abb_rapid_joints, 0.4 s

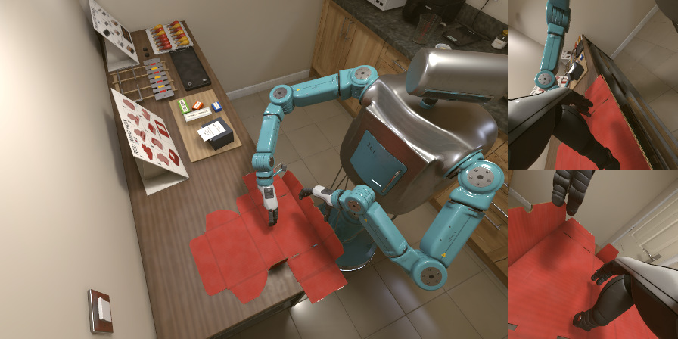R joints 73 36 -88 84 95 -38 -34, 523 -85 916, 7 8 -99, 32 94 10, 72, tips 15 7 125, 21 93 125, 4 94 125. L joints 50 26 -55 123 51 -78 -9, 392 8 1007, 23 1 -97, -16 99 -3, 96, tips 15 12 123, 21 -106 124, 4 -106 126. Torso joints 365. Base. Camera 790 285 1897, -26 -49 -83, -88 48 -1
T_ROB_R: MoveAbsJ [73.3,35.6,-88.3,83.7,94.6,-38.1,-34.2], vmax, fine, tool0;
T_ROB_R: g_MoveTo 71.7;
T_ROB_R: Set_thumb [15.5,7.1,125.0];
T_ROB_R: Set_index [21.0,93.4,125.5];
T_ROB_R: Set_middle [4.2,94.1,125.5];
T_ROB_L: MoveAbsJ [50.4,26.1,-55.4,123.0,51.3,-78.3,-9.3], vmax, fine, tool0;
T_ROB_L: g_MoveTo 96.0;
T_ROB_L: Set_thumb [15.5,12.2,123.0];
T_ROB_L: Set_index [21.0,-105.7,124.2];
T_ROB_L: Set_middle [4.2,-106.3,125.6];
Set_torso [364.9];
Set_base [0.0,0.0,0.0];

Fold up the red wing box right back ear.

T_ROB_R: MoveAbsJ [58.6,46.1,-70.3,80.1,118.1,-35.2,-71.9], vmax, fine, tool0;
T_ROB_R: g_MoveTo 53.8;
T_ROB_R: Set_thumb [15.5,11.8,123.8];
T_ROB_R: Set_index [21.0,84.1,125.5];
T_ROB_R: Set_middle [4.3,83.9,125.5];
T_ROB_L: MoveAbsJ [49.2,20.5,-52.5,115.3,45.1,-82.4,9.1], vmax, fine, tool0;
T_ROB_L: g_MoveTo 95.5;
T_ROB_L: Set_thumb [15.5,12.2,123.1];
T_ROB_L: Set_index [21.0,-105.9,124.2];
T_ROB_L: Set_middle [4.3,-106.3,125.6];
Set_torso [366.1];
Set_base [-0.1,-0.1,0.0];
